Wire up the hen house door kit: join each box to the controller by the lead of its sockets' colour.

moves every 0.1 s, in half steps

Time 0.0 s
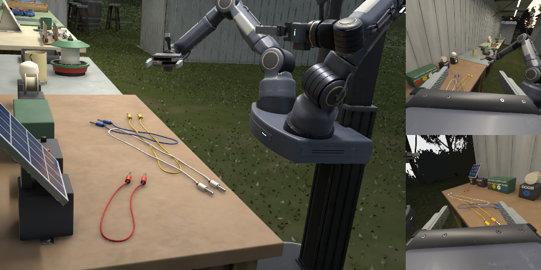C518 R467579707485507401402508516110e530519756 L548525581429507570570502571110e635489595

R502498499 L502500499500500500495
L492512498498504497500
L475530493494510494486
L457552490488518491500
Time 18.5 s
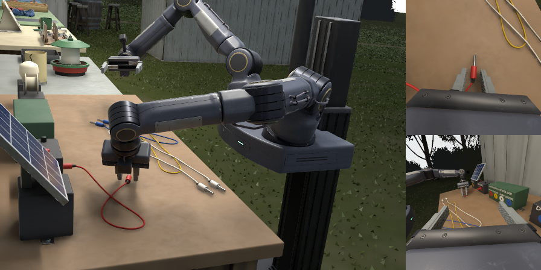C518 R434579661501507400400508499110e488518720 L463623532499582558600500503029e540560511

hold
hold
L500500500500500500470
hold
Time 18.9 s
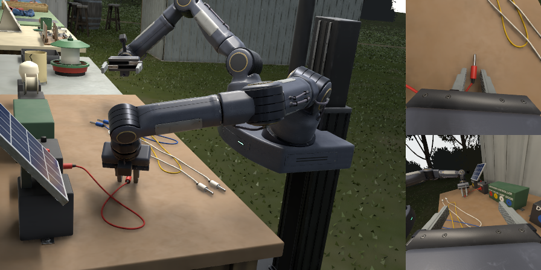C518 R434579661501507400400508499110e488518720 L463624532499582558600500503029e540561511

L503498501
hold
hold
hold
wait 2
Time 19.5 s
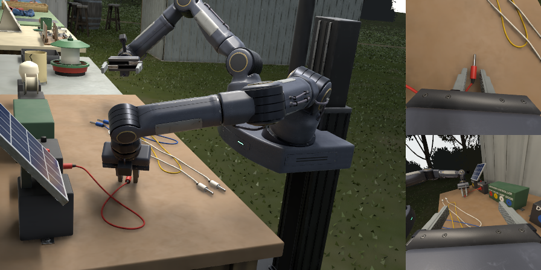C518 R434579661501507400400508499110e488518720 L463624532499582558600500503020e540561511

hold
hold
hold
hold
L501474502
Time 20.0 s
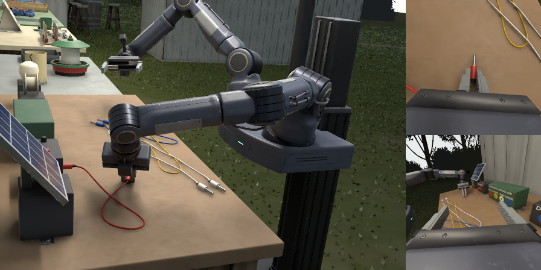C518 R434579661501507400400508499110e488518720 L463624532499582558600500503012e540561511

L499448503
L493434511498492501500
L483440526497484502500e502454503
L470462540497474502500
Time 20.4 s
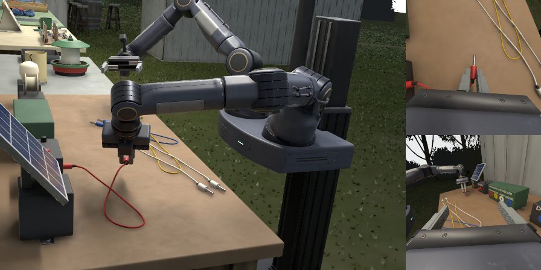C518 R434579661501507400400508499110e488518720 L460611536494583556599501511012e541553511

L460486551494466501500
L459500553494464501500
L459502553494464501500
L459502553494464501500
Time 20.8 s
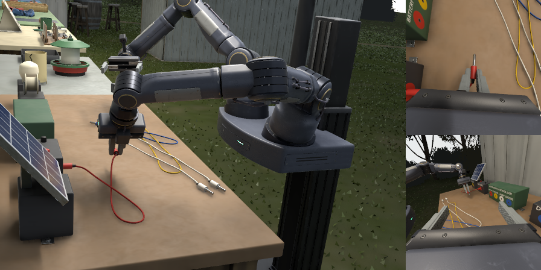C518 R434579661501507400400508499110e488518720 L450611547479585548593502537012e540547513

L459502553494464501500
L461502552494464501500
L461502550494464501500
L461500552493464499500
